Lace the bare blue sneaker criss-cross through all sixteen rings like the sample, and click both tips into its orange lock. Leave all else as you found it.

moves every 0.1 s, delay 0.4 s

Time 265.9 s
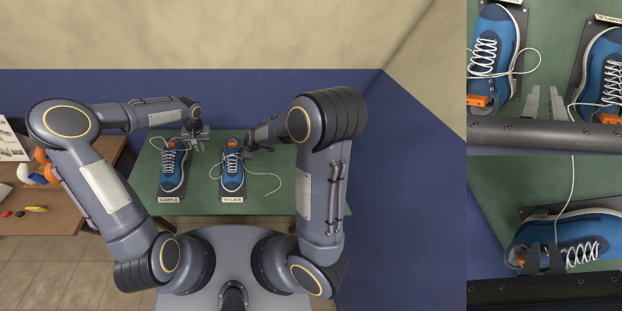C554 R514656366484591539486537408013e538541296 L463641359501600500400501499014e420551301 E500554

hold
R500504502 L503500500504514505500e501501502
R499509505 L505501501508528508500
R499510505 L507501502510535510500
R499508503 L505501502510535510500
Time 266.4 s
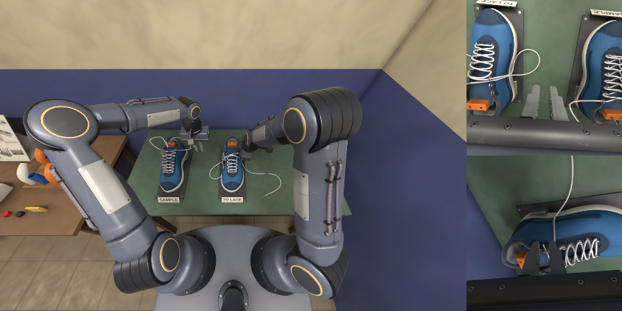C554 R513656366483591539486537408013e538541296 L463641359500600500400500500014e420551301 E500554

R499504501 L506501502510535510500
R500502500500500500487 L506501502509535510500
R500501500 L506501502510535510500e498498496
L506501502510535509500
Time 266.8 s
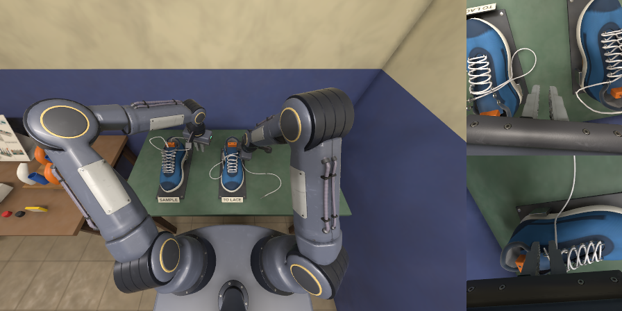C554 R513660367483591539486537408013e537544299 L465642360492599513408487537014e421550300 E500554

L505501502510535510500
L506501502510535510500
L506501502510534510500
L505501502509533509500
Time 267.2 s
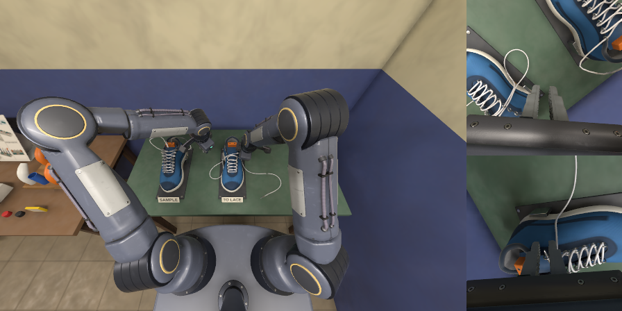C554 R512661368483591539486537408013e536545300 L467643361489594532440468574014e421549298 E500554

L503501501505520505500
L501500500502508502500
L501499499
hold
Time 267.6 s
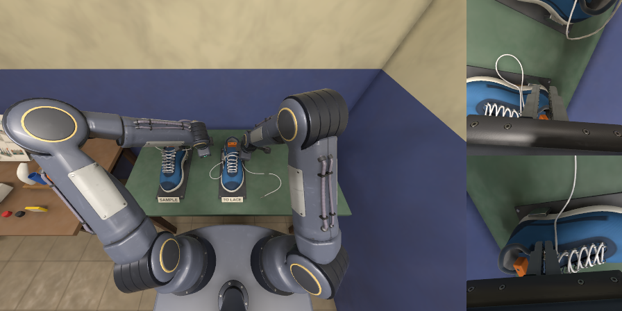C554 R512661368483591539486537408003e536545300 L470644362498587550494450586014e420547295 E500554

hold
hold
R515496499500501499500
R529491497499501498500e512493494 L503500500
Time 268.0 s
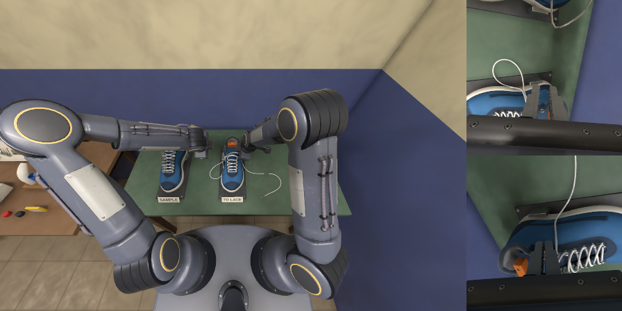C554 R512661368483591539486537408003e537545300 L470644363500586551501449586014e419547295 E500554

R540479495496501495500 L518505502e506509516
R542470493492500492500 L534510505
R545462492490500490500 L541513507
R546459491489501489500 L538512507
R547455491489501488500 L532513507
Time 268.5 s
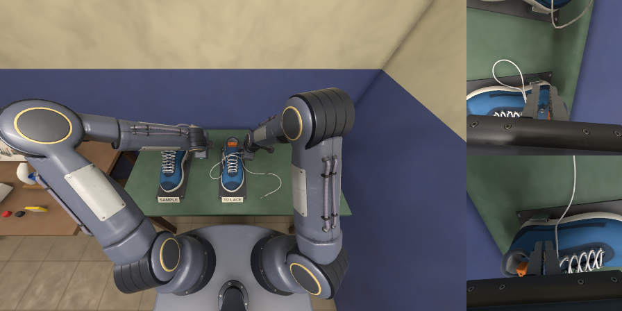C554 R520659367485591538486536408004e540542297 L471644363500586551501449586014e420548297 E500554

R548452490488501487500 L526513507
R547451490487501487500 L518514508
R549450490487502486500 L513514507
R549450491489502485500e499498497 L506509505
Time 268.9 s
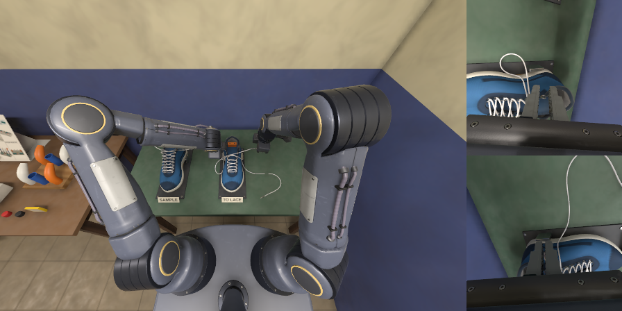C554 R540640364501597523490522403003e543536288 L488650366500586551501449586014e430555309 E500554

R549451491490502484500e496499498
R549451490492502482500
R550452490493502482500
R549454491495502482500 L500499499
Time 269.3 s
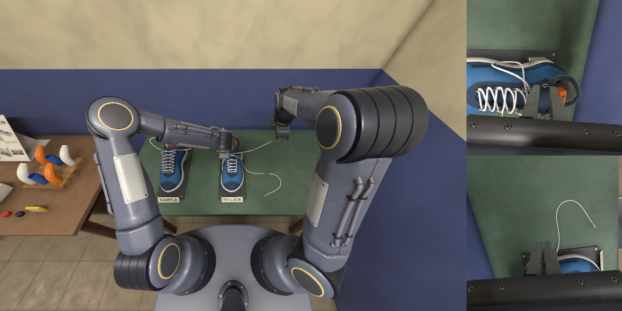C554 R560621361519598506491508401003e546534284 L494656369500586551501449586014e435559315 E500554

R547457492496502482500
R546457492497502482500
R543460492498502483500e496501502
R539465492499502487500e499501502
